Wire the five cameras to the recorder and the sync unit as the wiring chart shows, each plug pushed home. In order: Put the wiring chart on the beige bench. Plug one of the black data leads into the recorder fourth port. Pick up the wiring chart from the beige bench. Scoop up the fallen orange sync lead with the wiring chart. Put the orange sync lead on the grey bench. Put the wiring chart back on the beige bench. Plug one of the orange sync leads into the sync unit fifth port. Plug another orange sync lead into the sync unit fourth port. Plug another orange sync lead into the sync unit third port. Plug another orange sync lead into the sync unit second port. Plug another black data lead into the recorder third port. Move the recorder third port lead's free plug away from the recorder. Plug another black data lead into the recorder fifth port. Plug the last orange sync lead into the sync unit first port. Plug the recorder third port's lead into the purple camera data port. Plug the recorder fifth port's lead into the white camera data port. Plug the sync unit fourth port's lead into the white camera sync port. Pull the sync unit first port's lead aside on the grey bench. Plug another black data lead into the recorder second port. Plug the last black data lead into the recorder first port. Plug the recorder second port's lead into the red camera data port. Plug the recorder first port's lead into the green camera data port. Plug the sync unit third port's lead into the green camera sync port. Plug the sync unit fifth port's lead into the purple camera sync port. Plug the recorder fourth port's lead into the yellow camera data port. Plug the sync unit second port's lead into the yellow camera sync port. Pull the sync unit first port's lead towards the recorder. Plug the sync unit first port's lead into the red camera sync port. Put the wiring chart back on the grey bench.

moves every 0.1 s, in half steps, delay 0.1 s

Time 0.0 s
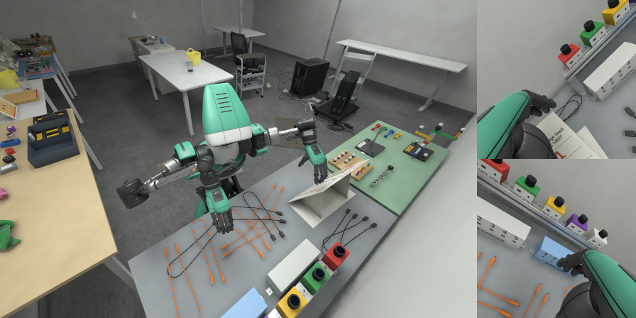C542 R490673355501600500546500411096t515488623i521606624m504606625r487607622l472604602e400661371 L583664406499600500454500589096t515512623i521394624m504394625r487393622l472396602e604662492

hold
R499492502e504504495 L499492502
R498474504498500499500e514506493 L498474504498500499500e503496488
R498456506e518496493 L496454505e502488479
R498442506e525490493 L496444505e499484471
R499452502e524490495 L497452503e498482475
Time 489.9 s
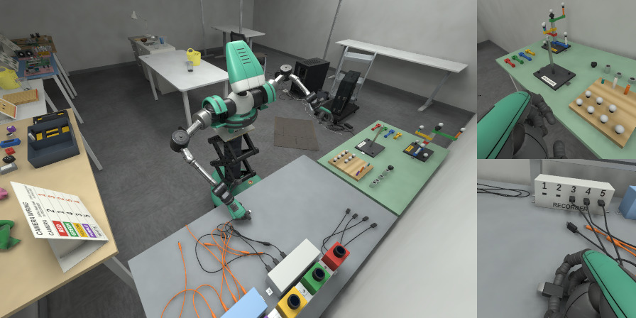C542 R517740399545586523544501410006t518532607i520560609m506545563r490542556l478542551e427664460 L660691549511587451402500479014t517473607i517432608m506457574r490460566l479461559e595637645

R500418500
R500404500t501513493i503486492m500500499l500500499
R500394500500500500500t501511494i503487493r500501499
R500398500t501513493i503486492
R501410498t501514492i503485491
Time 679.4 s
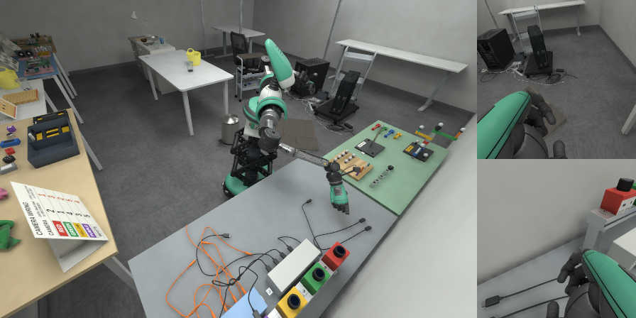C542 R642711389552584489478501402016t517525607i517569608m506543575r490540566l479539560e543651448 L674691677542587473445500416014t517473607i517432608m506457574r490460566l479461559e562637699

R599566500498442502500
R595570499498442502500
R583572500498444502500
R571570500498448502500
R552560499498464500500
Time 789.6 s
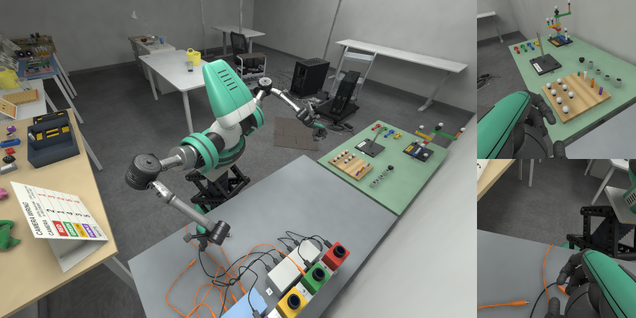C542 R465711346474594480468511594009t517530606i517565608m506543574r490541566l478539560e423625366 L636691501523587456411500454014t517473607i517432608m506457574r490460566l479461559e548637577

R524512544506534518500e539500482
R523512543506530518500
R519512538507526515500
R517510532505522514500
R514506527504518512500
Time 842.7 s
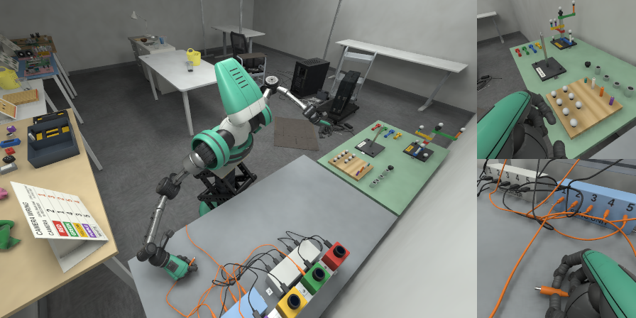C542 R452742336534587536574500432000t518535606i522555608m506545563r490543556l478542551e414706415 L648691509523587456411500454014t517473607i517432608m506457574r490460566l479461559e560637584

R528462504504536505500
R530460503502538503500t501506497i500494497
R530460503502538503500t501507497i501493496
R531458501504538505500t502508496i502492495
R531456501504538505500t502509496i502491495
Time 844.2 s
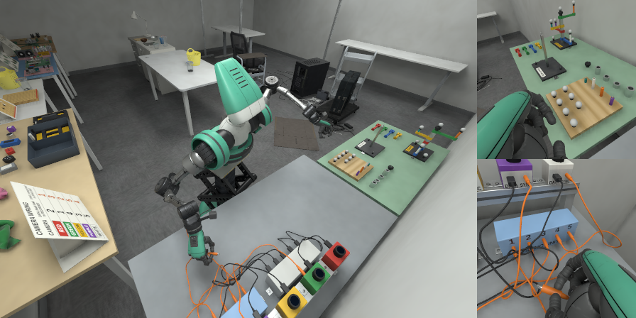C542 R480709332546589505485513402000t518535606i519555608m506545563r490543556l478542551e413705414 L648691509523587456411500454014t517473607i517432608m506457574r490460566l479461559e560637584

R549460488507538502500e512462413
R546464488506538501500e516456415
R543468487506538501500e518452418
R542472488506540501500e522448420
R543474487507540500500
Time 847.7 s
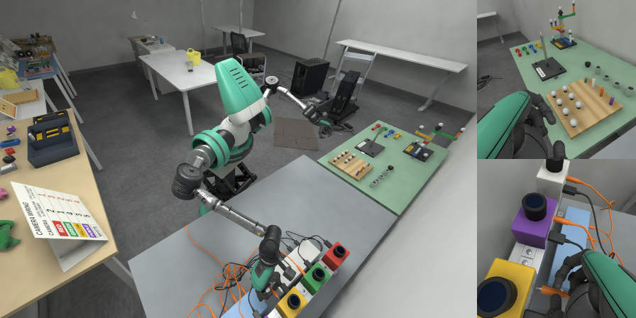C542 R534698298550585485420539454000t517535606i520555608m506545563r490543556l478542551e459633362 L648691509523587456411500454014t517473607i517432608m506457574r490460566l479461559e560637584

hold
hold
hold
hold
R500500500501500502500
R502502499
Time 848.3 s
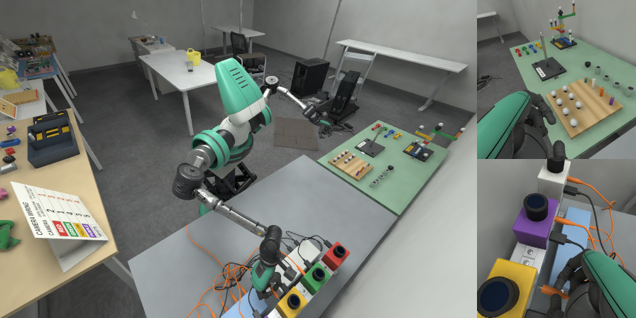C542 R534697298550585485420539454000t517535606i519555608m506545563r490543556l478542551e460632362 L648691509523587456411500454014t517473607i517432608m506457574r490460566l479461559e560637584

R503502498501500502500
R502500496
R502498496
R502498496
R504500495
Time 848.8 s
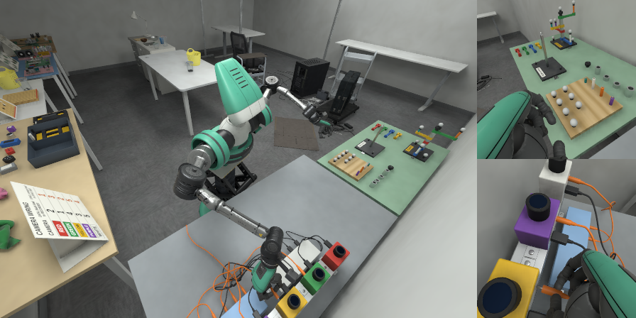C542 R535698297549586486420538454000t517535606i519555608m506545563r490543556l478542551e461632362 L648691509523587456411500454014t517473607i517432608m506457574r490460566l479461559e560637584

R505500494t501509496i502491494
Rt502510495i502489493
Rt503512494i503488492
Rt503513493i502487491
Rt504514492i501485490
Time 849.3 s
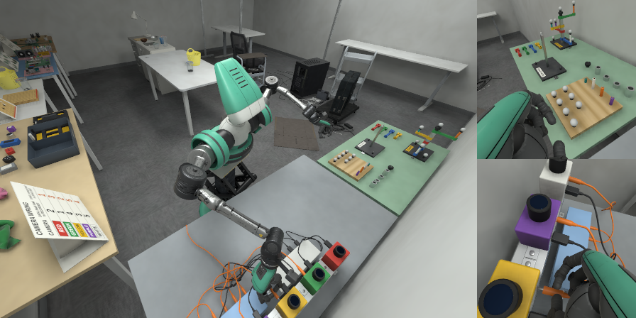C542 R535698297549586486420539454000t515535606i520555608m506545563r490543556l478542551e462633362 L648690509523587456411500454014t517473607i517432608m506457574r490460566l479461559e560637584

Rt504515492i503485490
R500500497
R498500501t504515492i503485489
R498500504
R495500506t504514493i503486490
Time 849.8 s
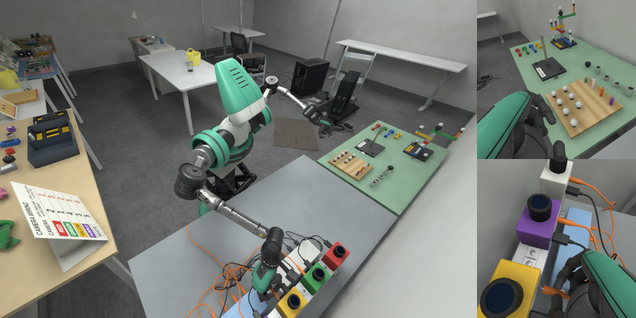C542 R535698297550586485420538454000t516535606i519555608m506545563r490543556l478542551e462632362 L648691509523587456411500454014t517473607i517432608m506457574r490460566l479461559e560637584

R495500506t503509496i501490494
Rt503506497i501492495
hold
hold
R502498499503498500500
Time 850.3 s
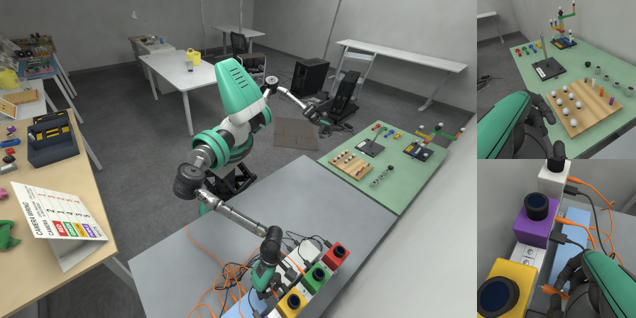C542 R534698298549586485420538454000t517535606i519555608m506545563r490543556l478542551e461632362 L648691509523587456411500454014t517473607i517432608m506457574r490460566l479461559e560637584

R504496499504496502500
R506496498
R505498496
R504498495
R502498496
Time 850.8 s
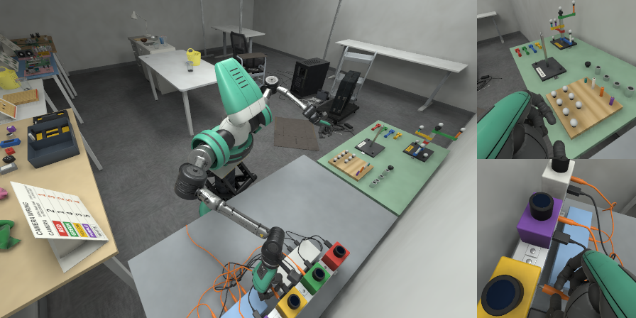C542 R535697297549586488420539453000t517535606i519555608m506545563r490543556l478542551e462632362 L648691509523587456411500454014t517473607i517432608m506457574r490460566l479461559e560637584

R502500496
R504500495t502508496i502491494
Rt502510495i502490493
R502500496t502512495i503488493
Rt502513494i502487491
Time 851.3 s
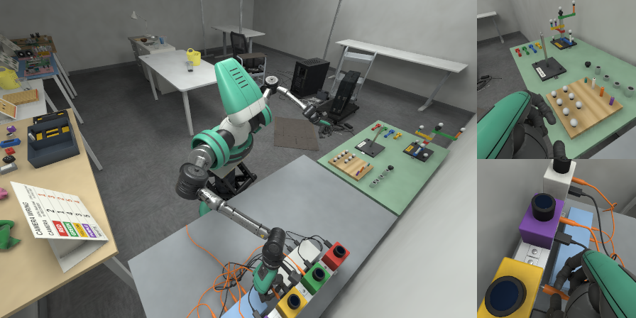C542 R536697297549586488420538453000t518535606i521555608m506545563r490543556l478542551e463632362 L648691509523587456411500454014t517473607i517432608m506457574r490460566l479461559e560637584

Rt502514493i501485490
Rt503515492i503485489
Rt504520488i505481485
R499498496t504521487i505480484
R501498494t504522487i505479484
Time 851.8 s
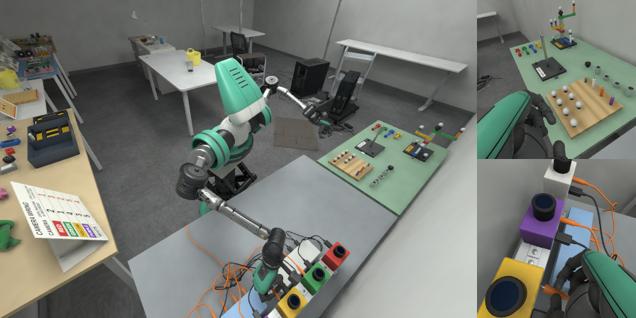C542 R536697297549586488420539453000t517535606i519555608m506545563r490543556l478542551e463632362 L648691509523587456411500454014t517473607i517432608m506457574r490460566l479461559e560637584

R503498490
R507500490
R507500487
R510500487
R513500485
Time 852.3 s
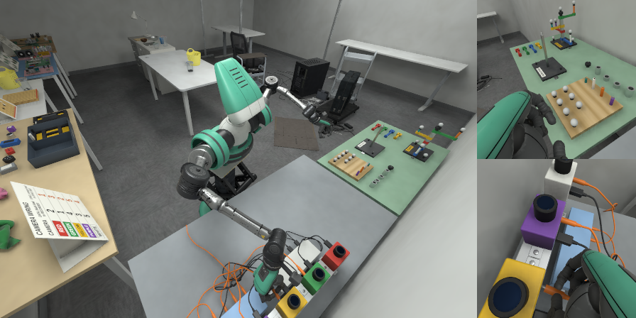C542 R536697296549586488420539453000t516536606i519555609m506545563r490543556l478542551e465632362 L647690509523587456411500454014t517473607i517432608m506457574r490460566l479461559e560637584

R515500483
R517500482
R515500483
hold
R515498486
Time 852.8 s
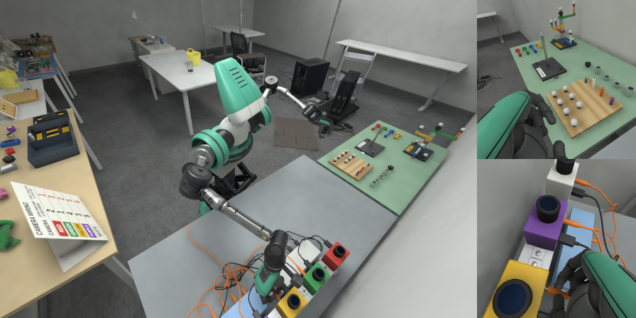C542 R537697295548587488420538454000t513537605i519555609m506545563r490543556l478542551e467633362 L647690510523586456411500454014t517473607i517432608m506457574r490460566l479461559e560637584

hold
hold
R511498489t506516491i504483489
R510498490t502506498i501494497
R508498491t500499500i500501500
R507498492t501498500
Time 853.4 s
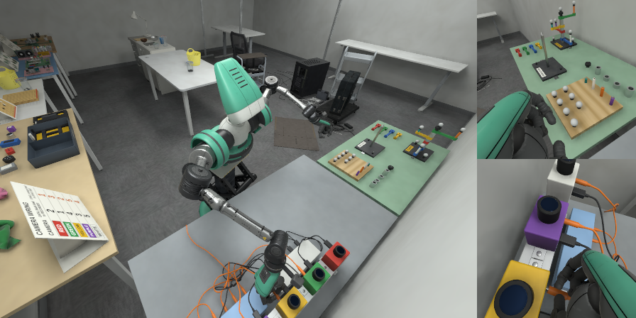C542 R537697295549586488420538454000t512537605i518556609m506545563r490543556l478542551e467633362 L647690509523587456411500454014t517473607i517432608m506457574r490460566l479461559e560637584

R505500496t501497500i500501500
R500500500t501497500i500501499
R496498505t500497501i500502500
R495498506t500499500
R491502512t500501500i500501500
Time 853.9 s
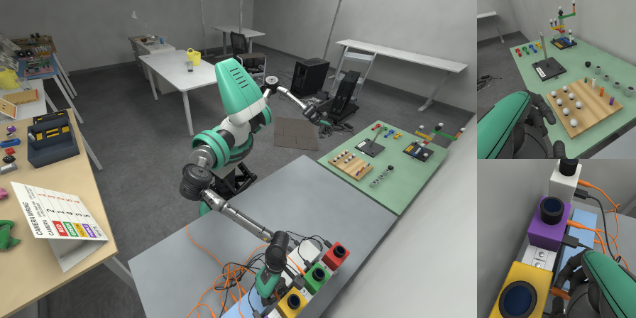C542 R538697294549586488420539453004t513533606i518559609m506545563r490543556l478542551e467633362 L648691509523587456411500454014t517473607i517432608m506457574r490460566l479461559e560637584

R487504515
R485506519t502501500i500502499m500499504r500499502l500499501
R485506519t503500500i500501499m500499506r500497503
R490504513t503500501m500498507r500498506l501498505
Rm500500506r500499504l500500504
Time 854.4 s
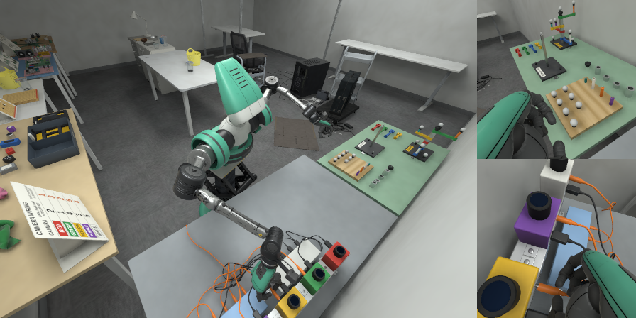C542 R534698298549586488420539453003t515534606i518561608m506543567r490541558l478541552e461632362 L648691509523587456411500454014t517473607i517432608m506457574r490460566l479461559e560637584

Rt502500501m500500505r500500503l501499503
Rm500500502r500500502l500500502
Rt501500500m500500502r500500502
R501502502t501504500i501495500m500501502r500500504l501499504
R501506502i500495500l501499503
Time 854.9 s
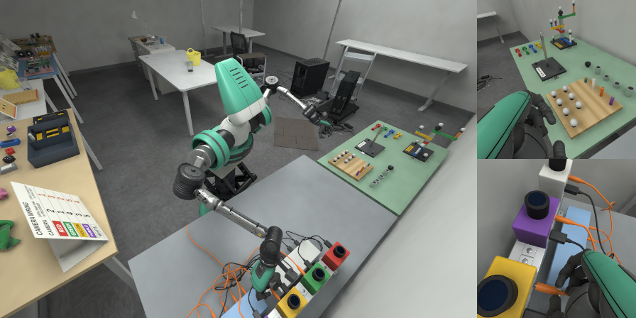C542 R534698298549586488420539453003t517534607i518561608m506543573r490540563l478540557e461632362 L648691509523587456411500454014t517473607i517432608m506457574r490460566l479461559e560637584

R501506502i500495500
Rt500501498i500497498
R500502500t501508494i502491494m500500498r500500498l500501498
Rt502515490i503485490m500500497r500500497l500500497
R500498500t503517489i504484489m500500497l501500497
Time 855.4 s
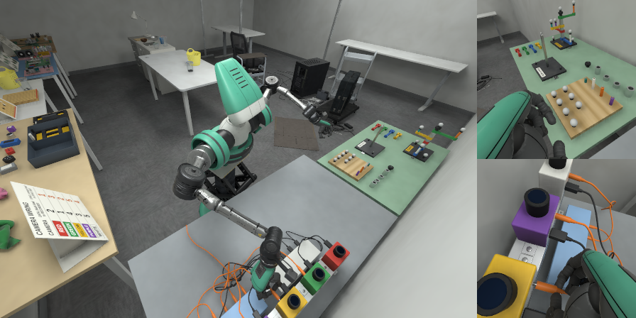C542 R534699299549586488420539453000t517537605i519556607m506544573r490540565l479539558e461633362 L648691509523587456411500454014t517473607i517432608m506457574r490460566l479461559e560637584

R502492499t503518490i503483489m500500497r500500497l501500497
R505488496t504518489i504483488m500500497r500500497
R504488495t504518490m500500497l500500498
R507490492i504482488m500500497r500500497l500500498
R510494490m500500497l500500498
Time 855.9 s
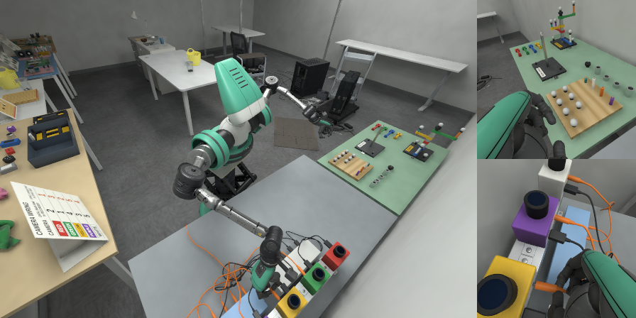C542 R534698299549586488420539454000t517540604i519554606m506544568r491540561l479539554e461632362 L647690509523587456411500454014t517473607i517432608m506457574r490460566l479461559e560637584

R514496489
R517496487m500500497r499501498l500501498
R521496484
R523498480
R525498481m500501498r500501499l500501499
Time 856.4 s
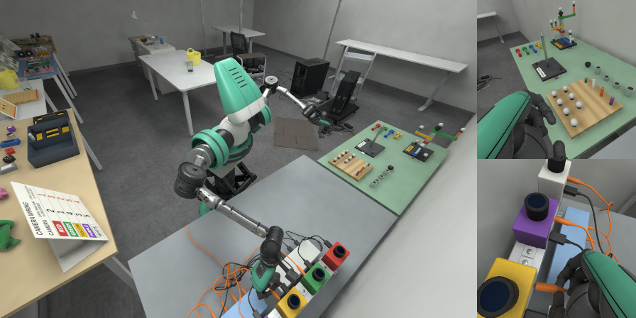C542 R534697298548587488420538454000t516540603i519555606m506544565r490541557l479540552e463632362 L647690510524586456411500454014t517473607i517432608m506457574r490460566l479461559e560637584

hold
hold
R524500482r500501499l500501500
hold
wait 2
R525500483
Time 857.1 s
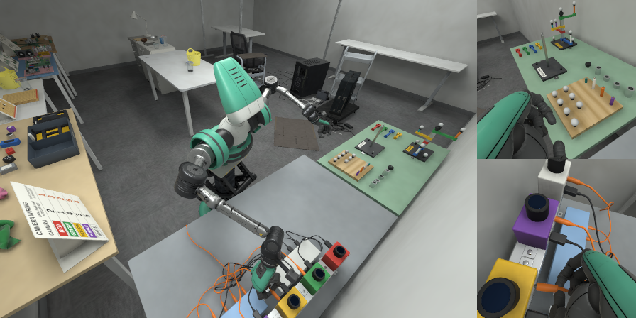C542 R534697298549586487420538455000t515541603i519555606m506546563r490543556l478542551e463632362 L647690510524586455411500454014t517473607i517432608m506457574r490460566l479461559e560637584

R526500485
R526502485
Rt507512496i505480485
hold
Rt506510499i504482485
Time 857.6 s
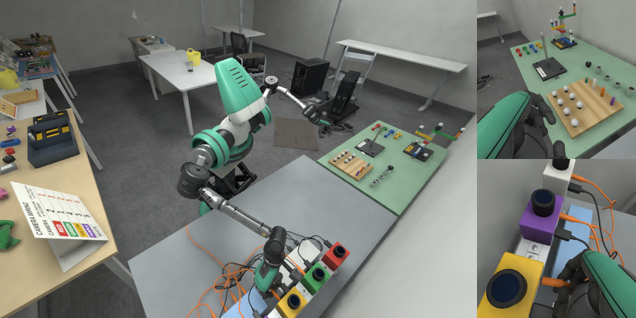C542 R537698298549586487420539454000t514547597i519551608m506546562r490543556l478542551e465632362 L647690510523586456411500454014t517473607i517432608m506457574r490460566l479461559e560637584

hold
hold
hold
R509500483
R509502483
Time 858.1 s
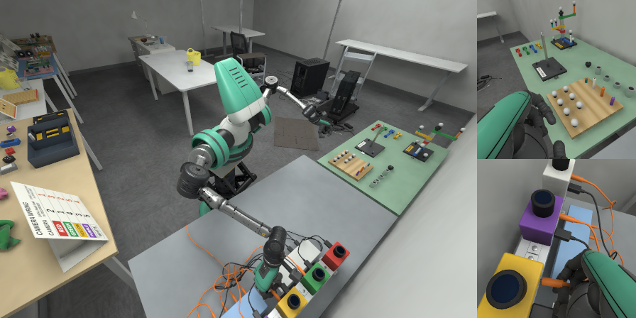C542 R537698298549586487420539454000t514547597i519551608m506547563r490543556l478542551e465632362 L647690510523586456411500454014t517473607i517432608m506457574r490460566l479461559e560637584

R509504486
R509506486
R509506486
R509506486
R511506484t506511499i504483485
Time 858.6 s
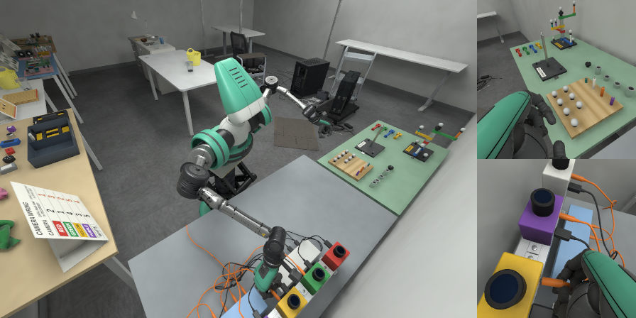C542 R537698298549586487420539454000t514547597i520550608m506547563r490543556l478542551e465632362 L647690510523586456411500454014t517473607i517432608m506457574r490460566l479461559e560637584

Ri504483485
R512502483
Rt507511499
hold
R511502482i504483484
hold
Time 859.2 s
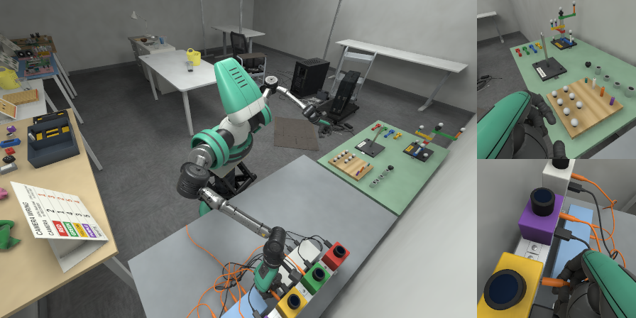C542 R537699298549586487420539454000t513548597i520549608m506547563r490543556l478542551e465632362 L647690510523586456411500454014t517473607i517432608m506457574r490460566l479461559e560637584

hold
R512502483
R512504483503498500500
R513504485503496498500
R515506486505496496500
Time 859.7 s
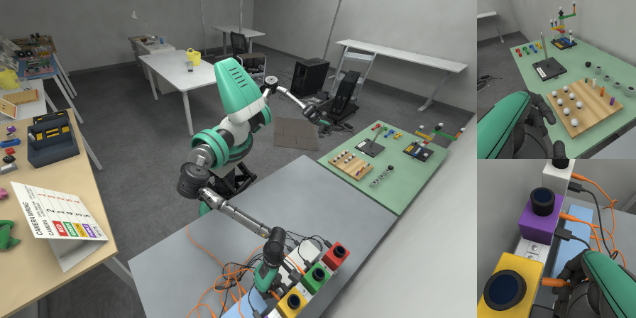C542 R537699298549586487420539454000t513548597i520549608m506547563r490543556l478542551e465633362 L647690510523586456411500454014t517473607i517432608m506457574r490460566l479461559e560637584

R516506488506494495500
R514508489506494495500
R513508490506496495500t507511499
R513508490
R513506487
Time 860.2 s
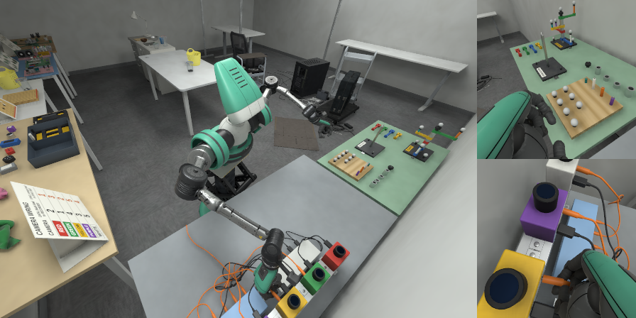C542 R538699298554584491423544454000t513549597i520548608m506547563r490543556l478542551e463634362 L647690510523586456411500454014t517473607i517432608m506457574r490460566l479461559e560637584

R515506486
hold
R513506485
R513506485
hold
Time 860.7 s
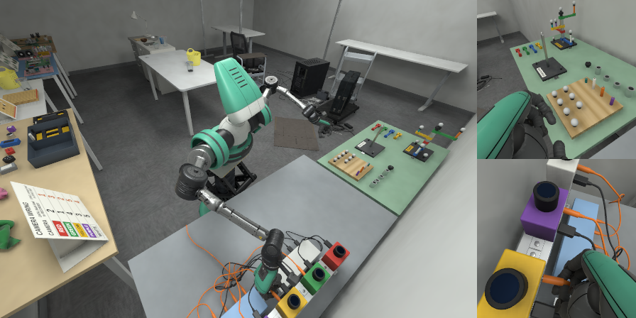C542 R538699298554584492424545453000t513550597i520548607m506547564r490543556l478542551e463634361 L647690510523586456411500454014t517473607i517432608m506457574r490460566l479461559e560637584

Ri504483485
hold
R515506486503498500500
R515506486502492499500
R516506488503486498500
R514504489503482498500
R514504492506480498500
R514504492506480498500i504484484
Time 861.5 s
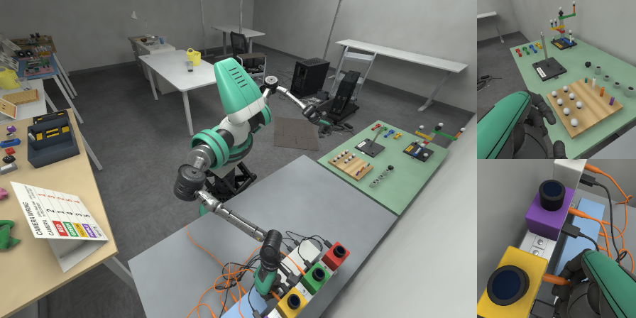C542 R538699299556583497428547449000t513550597i520547608m506547563r490543556l478542551e461635361 L647690510523586456411500454014t517473607i517432608m506457574r490460566l479461559e560637584

R513504490506482498500
R510502487503486498500
R511502484
R512502483
R514502482
